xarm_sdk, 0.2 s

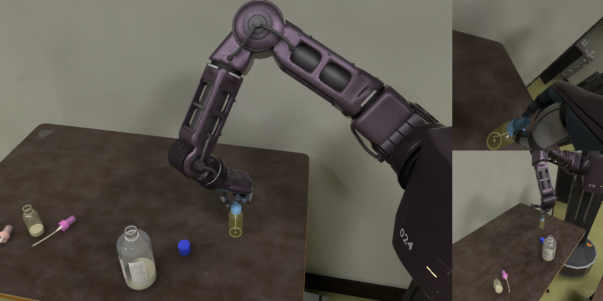R 327 -311 107, -4 -4 -100, -99 -14 4, 9, tips 13 24 104, 13 55 105, 6 37 62, -8 34 55, -18 33 50. Camera 495 290 731, -19 -77 -61, -97 24 0
arm.set_servo_cartesian([326.9, -310.5, 107.2, 177.5, -2.1, -81.6])
arm.set_gripper_position(97)
arm.move_thumb(13.2, 23.9, 104.2)
arm.move_index(13.0, 54.9, 104.9)
arm.move_middle(5.5, 36.5, 62.1)
arm.move_ring(-8.2, 33.8, 55.4)
arm.move_little(-17.8, 32.8, 50.0)

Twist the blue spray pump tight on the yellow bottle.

arm.set_servo_cartesian([324.9, -311.0, 103.6, 177.5, -2.1, -81.8])
arm.set_gripper_position(45)
arm.move_thumb(12.2, 27.9, 104.2)
arm.move_index(13.0, 51.9, 104.9)
arm.move_middle(5.5, 36.6, 62.3)
arm.move_ring(-8.2, 33.8, 55.1)
arm.move_little(-17.3, 32.8, 49.3)
